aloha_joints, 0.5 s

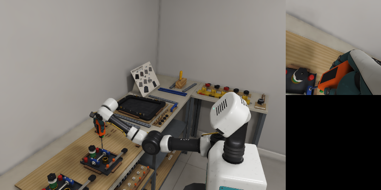R joints 73 7 47 -13 -82 24, 717 -357 1019, 0 -1 -100, 85 -53 0, 36, tips 14 21 124, 21 71 125, 3 73 125, -13 72 121, -27 69 109. Torso joints 300. Base. Camera 153 659 1773, 25 -87 -42, -96 -29 2
[1.268, 0.128, 0.818, -0.228, -1.426, 0.413, 0.38, 0.014, 0.021, 0.124, 0.021, 0.071, 0.125, 0.003, 0.073, 0.125, -0.013, 0.072, 0.121, -0.027, 0.069, 0.109, 0.300, 0.000, 0.000, 0.000]

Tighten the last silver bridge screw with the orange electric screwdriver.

[1.259, 0.122, 0.832, -0.232, -1.434, 0.415, 0.21, 0.016, 0.057, 0.111, 0.021, 0.053, 0.120, 0.004, 0.062, 0.121, -0.012, 0.065, 0.119, -0.027, 0.069, 0.109, 0.300, 0.000, 0.000, 0.000]
